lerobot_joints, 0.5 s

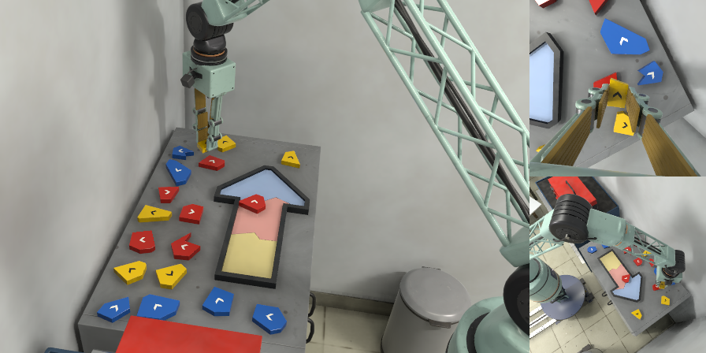R joints 39 47 82 -1 49 -89, 733 -576 81, 1 -2 -100, 77 -64 2, 32. Torso joints 149. Base. Camera 469 628 886, 6 -80 -60, -99 -14 8
{"j1.pos": 39.2, "j2.pos": 47.5, "j3.pos": 82.0, "j4.pos": -0.6, "j5.pos": 49.2, "j6.pos": -89.1, "grip.pos": 18, "t1.pos": 149.2, "forward.pos": 0.0, "left.pos": 0.0, "turn_left.pos": 0.0}

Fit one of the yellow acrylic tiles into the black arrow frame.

{"j1.pos": 34.6, "j2.pos": 40.7, "j3.pos": 97.5, "j4.pos": -0.5, "j5.pos": 42.1, "j6.pos": -42.2, "grip.pos": 14, "t1.pos": 149.2, "forward.pos": 0.1, "left.pos": 0.0, "turn_left.pos": 0.0}
